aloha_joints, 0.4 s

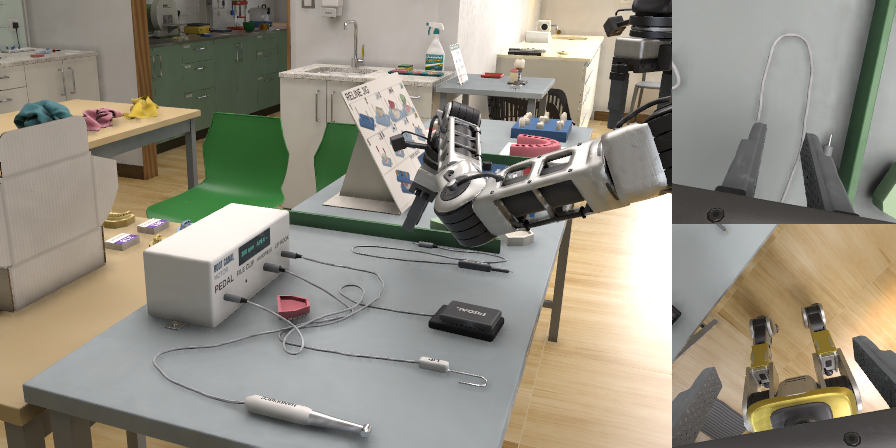R joints 117 20 -78 114 -58 98 -81, 278 -24 301, 0 0 -100, 0 -100 0, 110. L joints 61 16 -51 73 32 -98 73, 597 153 73, 33 18 -93, 58 -81 5, 30. Torso joints 435. Camera -377 977 494, 79 -53 -32, -55 -83 1
[1.056, 0.282, -0.893, 1.277, 0.561, -1.709, 1.275, 0.27, 2.034, 0.354, -1.365, 1.990, -1.019, 1.706, -1.421, 1.00, 0.435]

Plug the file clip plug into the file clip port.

[1.075, 0.128, -0.949, 1.200, 0.519, -1.707, 1.378, 0.28, 2.033, 0.354, -1.366, 1.991, -1.020, 1.705, -1.421, 1.00, 0.435]
